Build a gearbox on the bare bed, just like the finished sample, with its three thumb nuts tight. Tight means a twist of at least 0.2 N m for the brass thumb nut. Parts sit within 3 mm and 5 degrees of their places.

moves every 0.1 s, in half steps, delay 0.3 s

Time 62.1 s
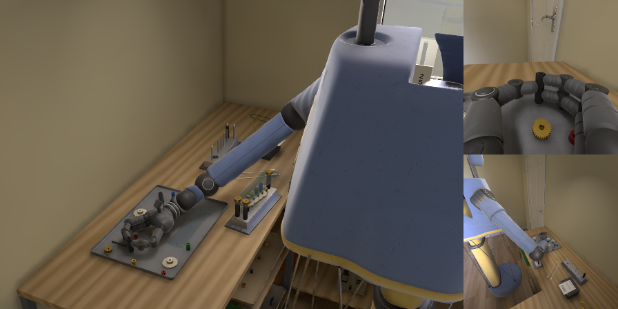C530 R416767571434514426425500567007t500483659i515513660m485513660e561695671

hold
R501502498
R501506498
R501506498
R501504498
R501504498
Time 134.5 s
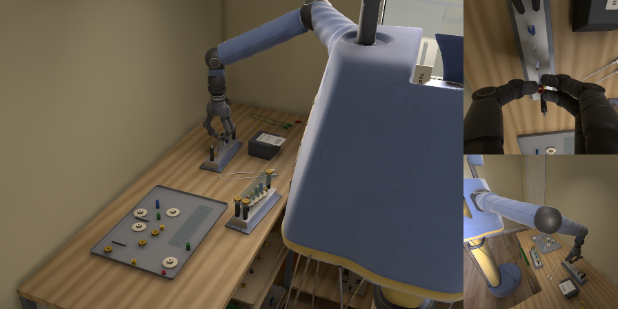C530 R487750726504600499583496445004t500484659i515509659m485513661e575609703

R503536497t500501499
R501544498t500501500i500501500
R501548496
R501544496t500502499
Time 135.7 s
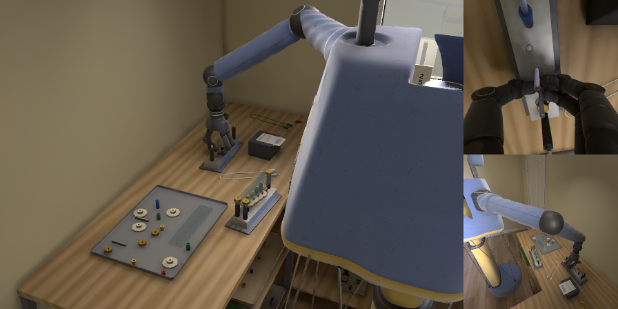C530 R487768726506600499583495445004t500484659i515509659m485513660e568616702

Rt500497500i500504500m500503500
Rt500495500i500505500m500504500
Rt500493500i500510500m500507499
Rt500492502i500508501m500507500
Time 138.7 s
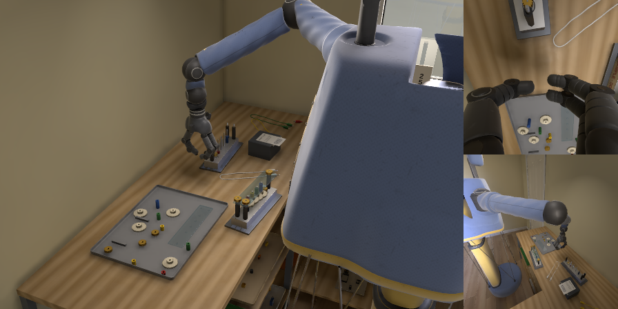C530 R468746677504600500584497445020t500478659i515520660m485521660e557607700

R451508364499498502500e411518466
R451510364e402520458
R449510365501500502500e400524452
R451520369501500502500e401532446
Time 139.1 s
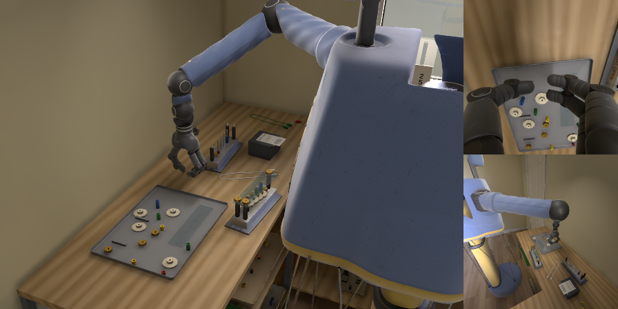C530 R457748649502600500584498445020t500478659i515520660m485521660e538610695

R454534374499500502500e406538442
R462550394499500502500e419544445
R474562426
R488564460
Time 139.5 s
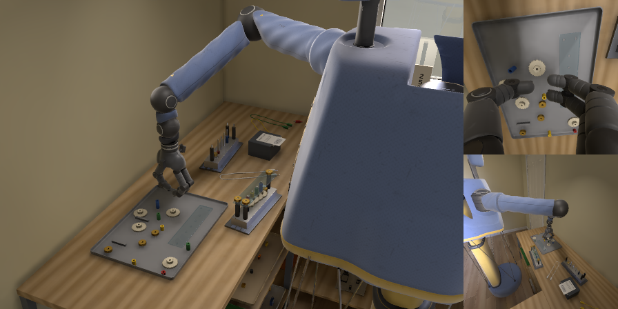C530 R445753618501600500584499446020t500478659i515520660m485521660e511617681

R497552484
R501532496
R502514499
R502502499
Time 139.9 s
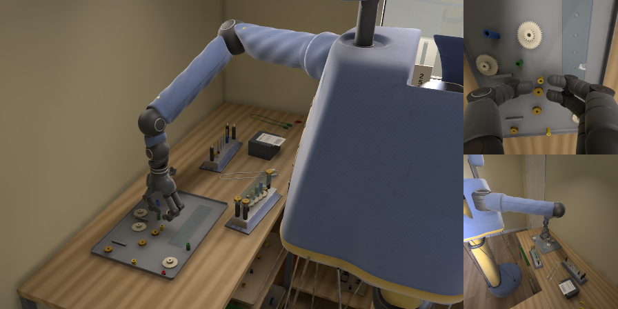C530 R440766604501600500584499446020t500478659i515520660m485521660e502626673

R501500498
hold
hold
hold
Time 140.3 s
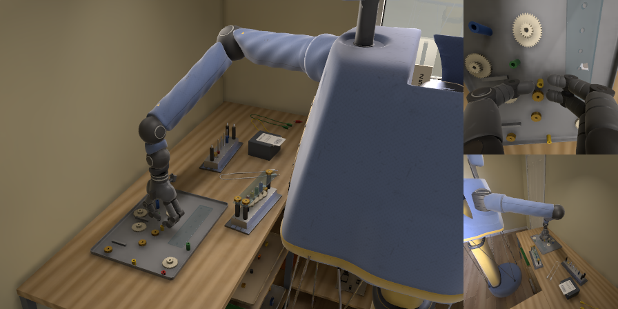C530 R440769604501600500584499446020t500478659i515520660m485521660e502628673

R499512498
R499526498
R501532498
R501526498
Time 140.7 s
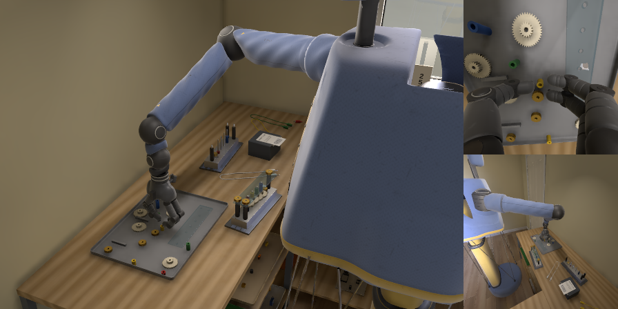C530 R440770604500600500584500446020t500478659i515520660m485521660e502628673

R501516498
hold
hold
hold
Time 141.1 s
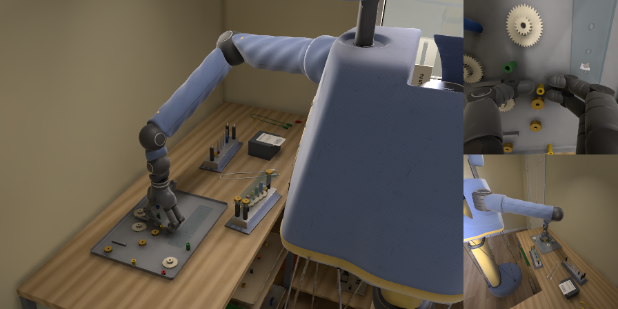C530 R440776604501600500584499446020t500478659i515520660m485521660e502632672

Rt500505500i500495500m500495500
hold
Ri500495500m500495500
Rt500504500i500495500m500495500
Ri500495500m500495500
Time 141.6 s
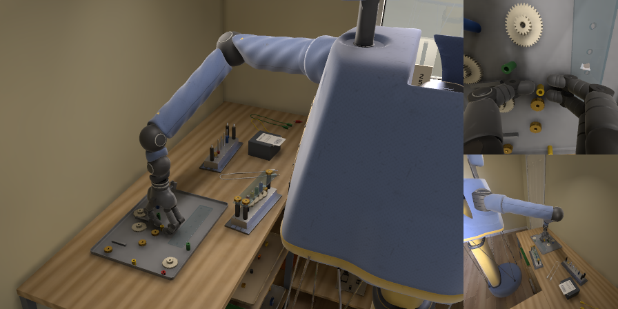C530 R440776604500600500584500446014t500481659i515517660m485518660e502632672

Rt500504500i500495500m500495500
Rt500499500i500495500m500500499
Rt500500499i500499500m500499499
Rt500502498i500500499m500497498
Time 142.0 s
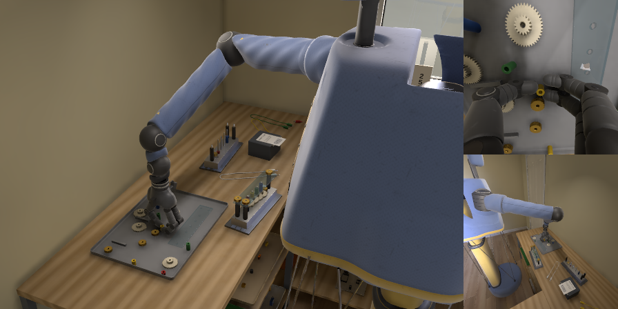C530 R440776604500600500584500446006t500484659i515511660m485513661e502632672

Rt500504498i500500499
hold
Ri500499499m500496499
hold
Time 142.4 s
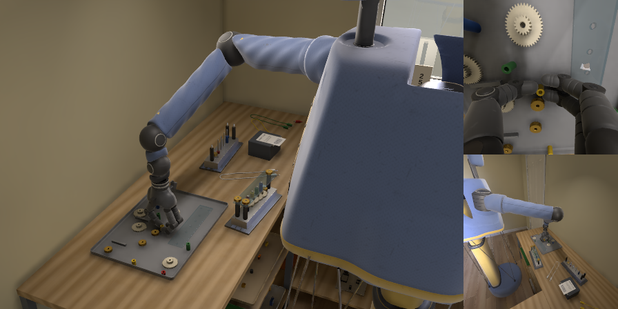C530 R440776604500600500584500446005t500484658i515510660m485513660e502632672

hold
R501478498i500499500e499482502
R501454498
R499424498
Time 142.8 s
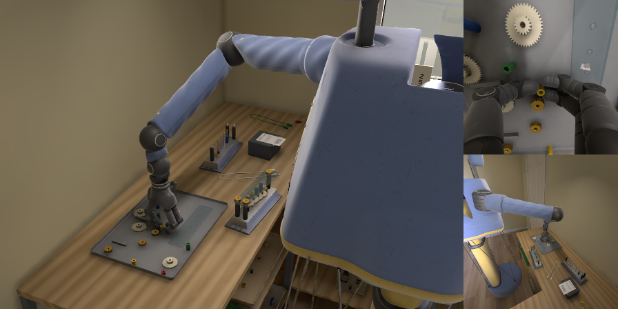C530 R440776604500600500584500446004t500485658i515509659m485513661e502632672

R502410501
R506410515
R517422535
R529438571e561456544
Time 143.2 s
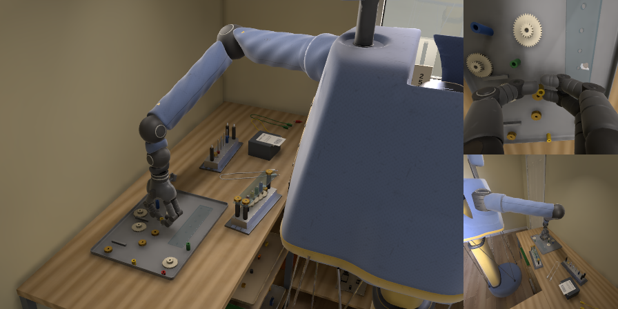C530 R440763605500600500584500446003t500485658i515508659m485513661e503624675

R537452597499502498500e580460553
R547468615499504498500e596472557
R549478623500506500500e604484555
R550486625502506499500e600486548
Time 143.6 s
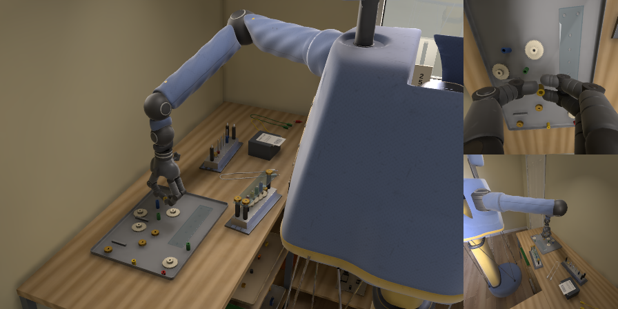C530 R445750618500600500584500445003t500485658i515508659m485513661e516614684

R549490623502506499500e596488542
R549490623502506499500e596492536
R548488626500506500500e597494532
R550490625500506500500e593496527
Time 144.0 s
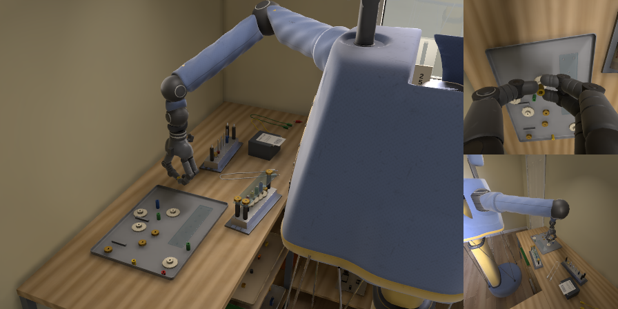C530 R456747645500600500581500442003t500485658i515508659m485513661e537610694

R551490623502508499500e586494523
R552492624502508499500e580500518
R550488625502506499500e575502513
R550490625502506499500e568500511
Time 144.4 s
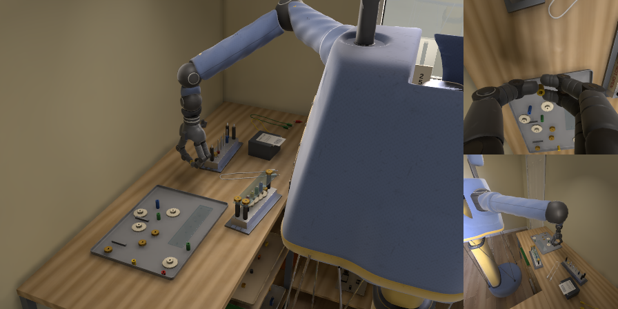C530 R466746671500600499578500438003t500485658i515508659m485513661e558608700

R549490623502506499500t500502499m500495497e559502508
R547488624502506499500e550498506
R548490621502506499500e543500506
R548492621502506499500e535500504
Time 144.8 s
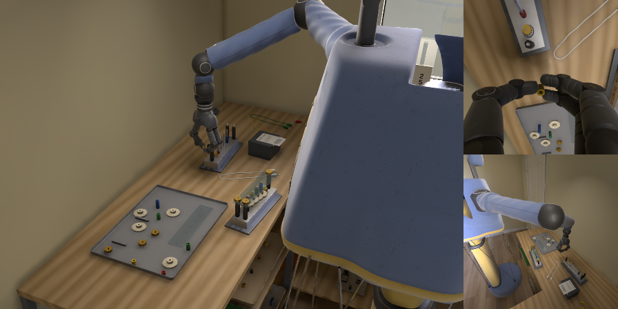C530 R475744695500600499576499435003t500485658i515508659m485513661e570608702

R547498615
R539506595502502499500
R529514569
R515520537
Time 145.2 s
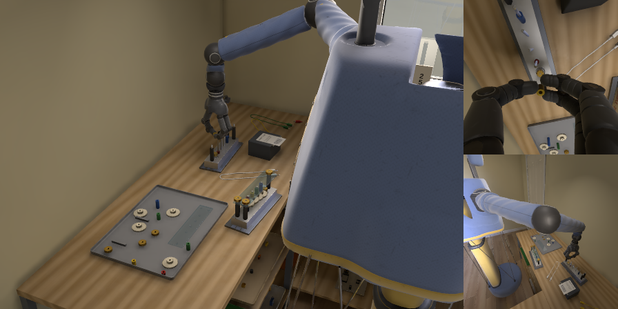C530 R487743724500600499573499432003t500485658i515508659m485513660e581608703

R506522513
R502514499
hold
R501496496502500501500
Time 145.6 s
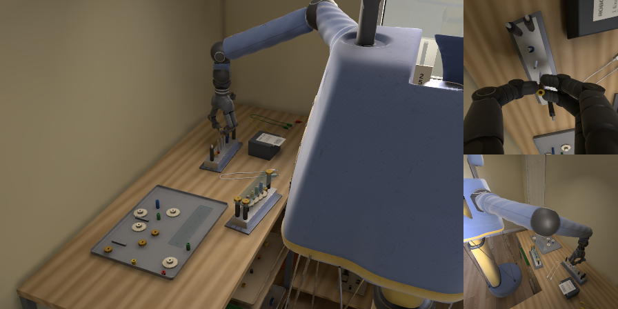C530 R491748735501600499573499432003t500485658i515508659m485513660e581610703

R501496496
hold
hold
hold
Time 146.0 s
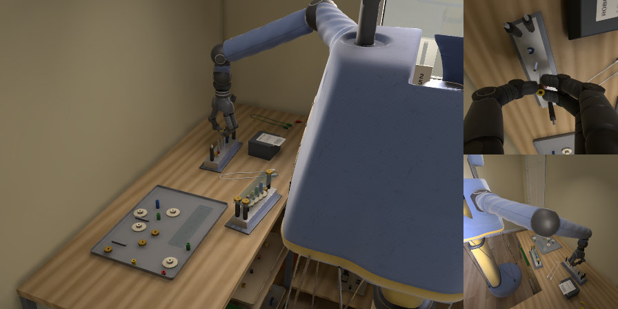C530 R491749734500600500573500432003t500485658i515508659m485513660e582610703

R501500498492502502500
R501504496487500504500
R501508498488500503500
R501510498
R501516496
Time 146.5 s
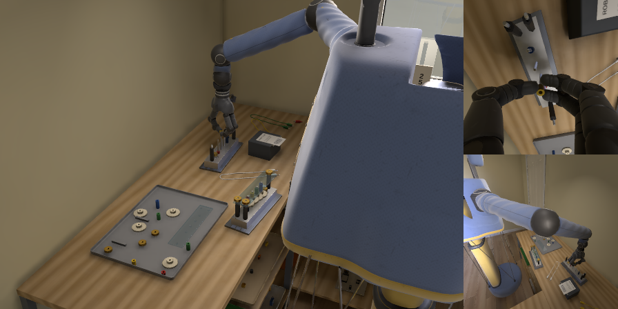C530 R491749734499600497572498431003t500485658i515508659m485513660e582611703

R501522496
R501534498e473514500
R501544498
R501548498
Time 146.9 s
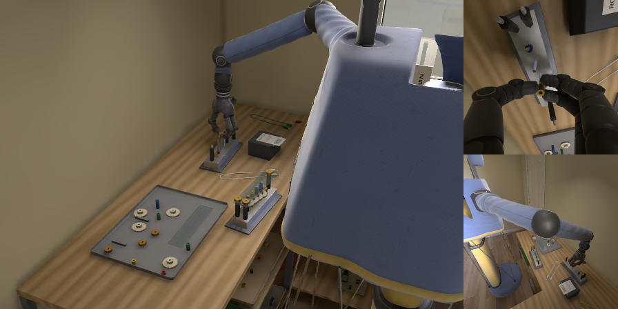C530 R490752734498600493573496431003t500485658i515508659m485513660e581612703

R503548497
R501536498
R501520498
R501508498
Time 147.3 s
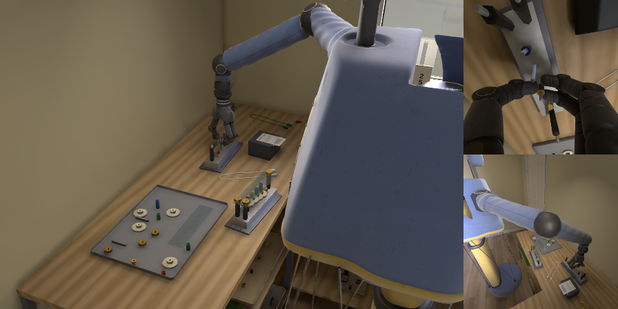C530 R490763734499600493573496431003t500485658i515508659m485513660e576616703

hold
R501498498
hold
hold
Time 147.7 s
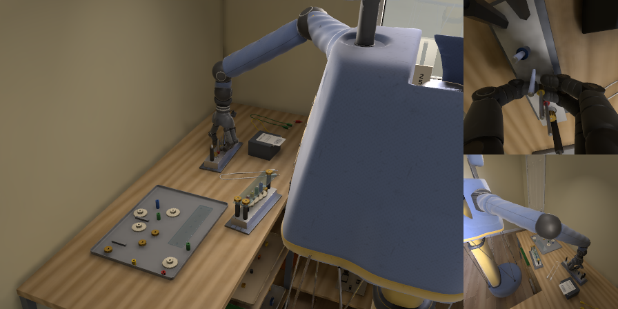C530 R491768734499600493573496431003t500485658i515508659m485513660e575618702

Rt500501500m500496498
Rm500499499
Rt500499500i500501500m500501500
Rt500498500i500503500m500502500
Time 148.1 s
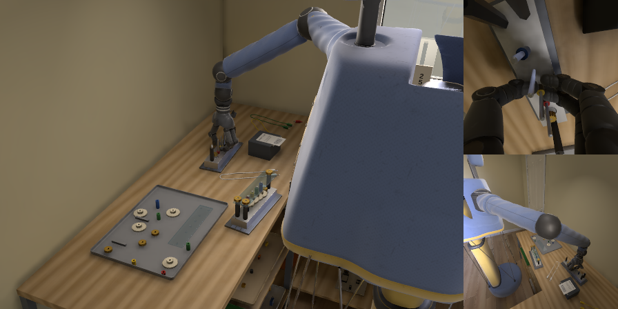C530 R490768734498600493573496431003t500485658i515508659m485513660e575618702

Rt500496500i500504500m500503500
Rt500495500i500505500m500504500
Rt500494500i500509501m500506500
Ri500508501m500504500
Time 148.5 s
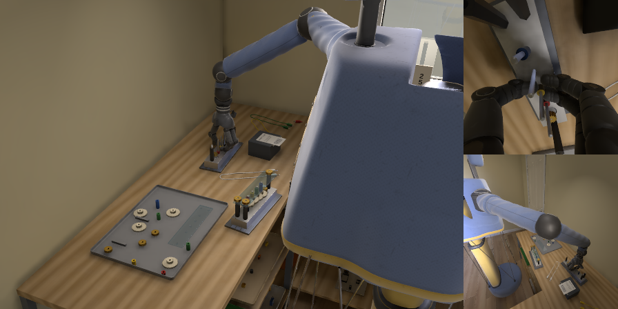C530 R490768734498600493573496431006t500483658i515510659m485515660e575618702

Ri500506501
hold
hold
Rt500501500i500501500
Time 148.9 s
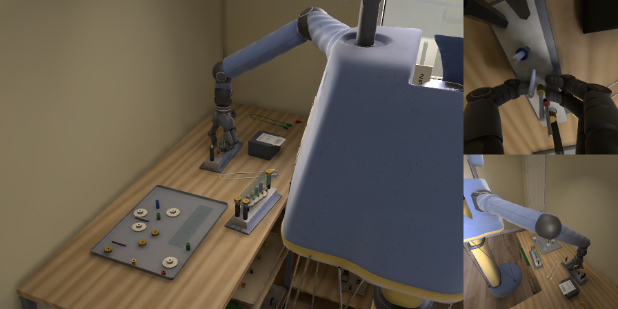C530 R491768734498600493573496431019t500477658i515518660m485520660e575618702

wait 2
R501492496
R501474496
R501448498
R501420498
R501402498e520466503
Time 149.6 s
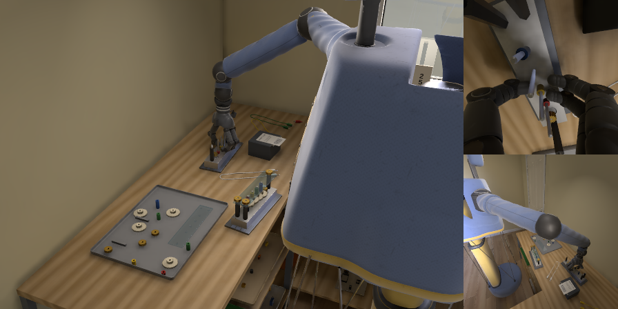C530 R490768734498600493573496431020t500478658i515520660m485520660e575618703

R501410496e513468502
R497430490e504476499
R487456470
R473470443
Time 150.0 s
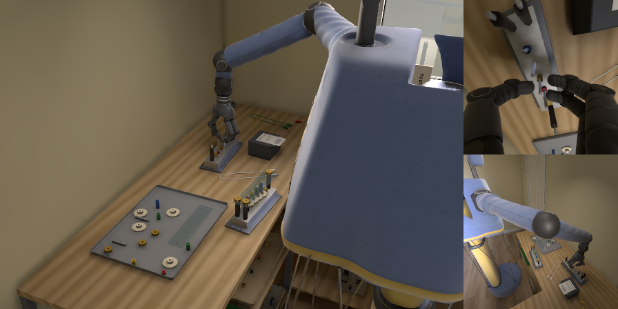C530 R491751734498600493573497431020t500478658i515520660m485520660e582610703

R459484412499502498500
R448492386501504498500
R441498371502504499500e449498496
R440502368502504499500
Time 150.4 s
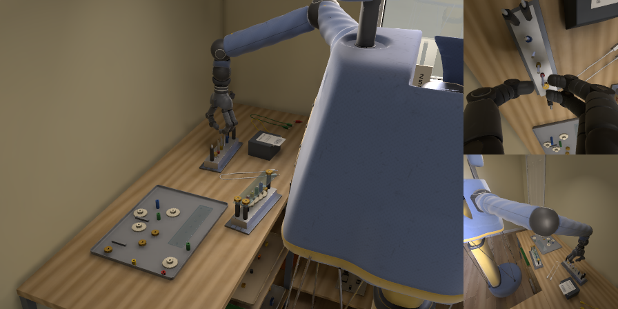C530 R488743728498600493572497431020t500478658i515520660m485520660e583608703

R440504368502506499500
R442508369501506498500e424510489
R439504370500506500500e422506490
R440504370502506499500e414510486
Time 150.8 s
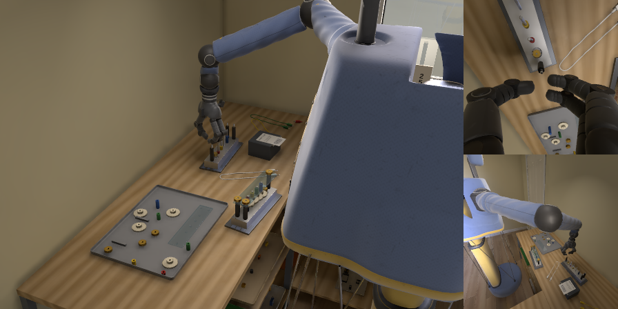C530 R474743700499600495570498429020t500478658i515520660m485520660e570608702

R442504369502506499500e409510481
R440504368502506499500e401514475
R440504368502506499500e397516470
R440504370502506499500e397518464
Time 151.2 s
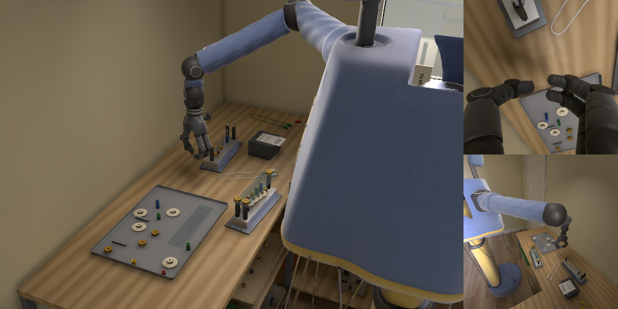C530 R461745673500600498566498425020t500478658i515520660m485520660e552609699

R440508370500506500500e396516458
R441514371500504500500e392520451
R445528379500504500500e399530447
R454544393e412542449
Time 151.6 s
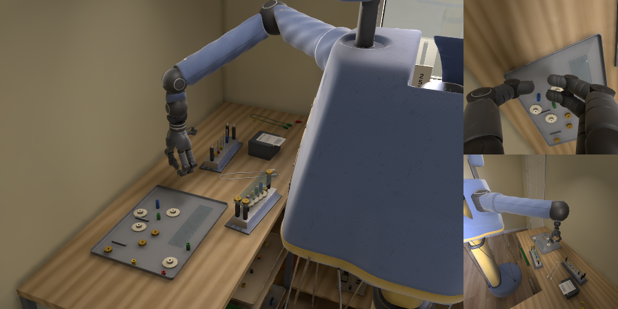C530 R448747646500600499563499422020t500478658i515520660m485520660e530612691

R468558426
R485572456
R493558483501500502500
R500544494
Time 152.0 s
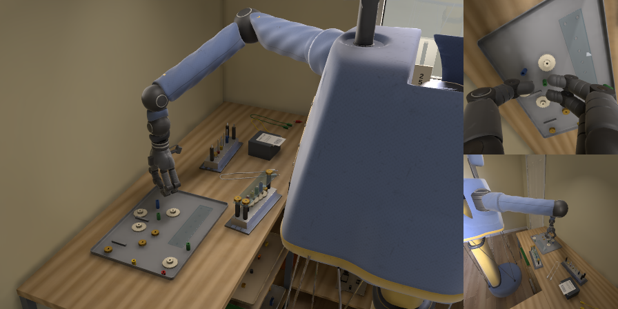C530 R438752625501600500561499421020t500478658i515520660m485520660e514616682

R502522499
R501508498
R501500498
hold
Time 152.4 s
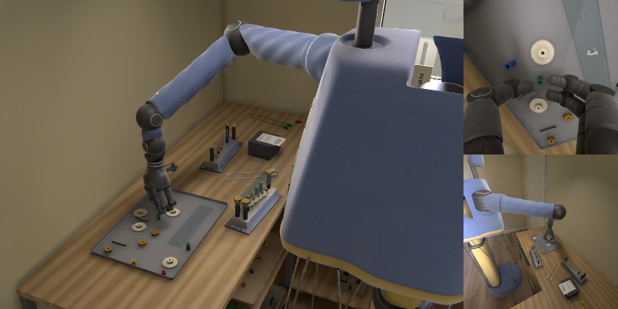C530 R436766619501600500561499421020t500478658i515520660m485520660e508626678

hold
hold
R499510498
R499524498
R501530498
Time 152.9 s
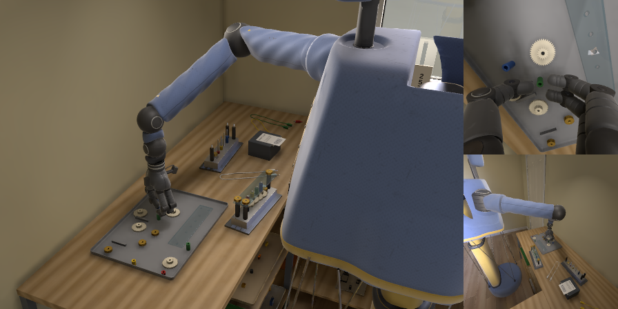C530 R436767619500600500561500421020t500478658i515520660m485520660e508626678

R501526498e496518493
R501524498e496512495
R501522498
R501514498
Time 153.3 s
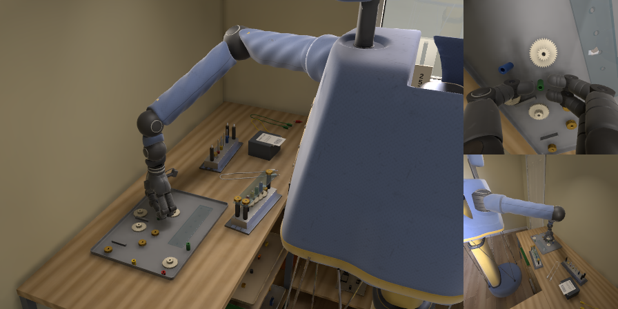C530 R435772619501600500561500421020t500478658i515520660m485520660e507630677

R499502498
hold
hold
hold
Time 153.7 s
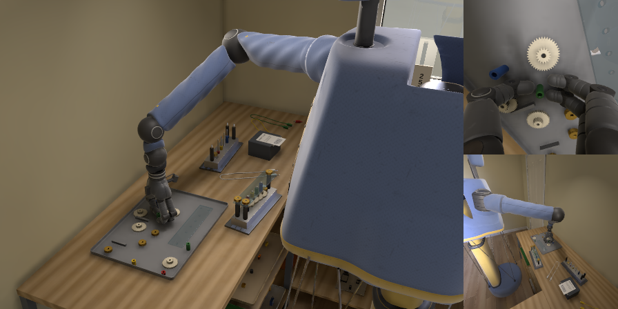C530 R435776619500600500561500421020t500478658i515520660m485520660e506631676

Rt500505500i500495500m500495500
hold
Ri500495500m500495500
Rt500503500i500495500m500495500
Rt500503500i500495500m500495500
